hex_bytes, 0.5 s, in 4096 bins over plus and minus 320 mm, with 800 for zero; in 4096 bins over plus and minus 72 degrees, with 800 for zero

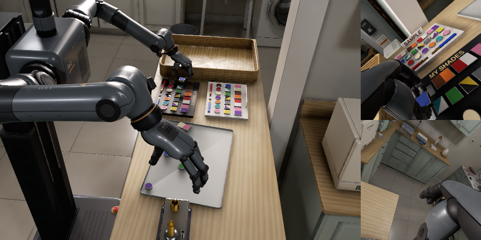R 6 582 540, 0 100 0, 91 0 -41, 96, tips 17 -13 122, 29 106 123, 6 107 125, -18 107 121. L 30 969 1511, -1 100 -3, -98 -1 20, 24, tips 17 -25 123, 25 -66 124, 6 -66 125, -13 -41 58. Base. Camera 1033, 1 63 77, 100 -2 0

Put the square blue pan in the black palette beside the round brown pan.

8008008008008008000008008008008008008008008008008008008007AC8328957F78027E0E68800800800800800800800800800800800800800800800
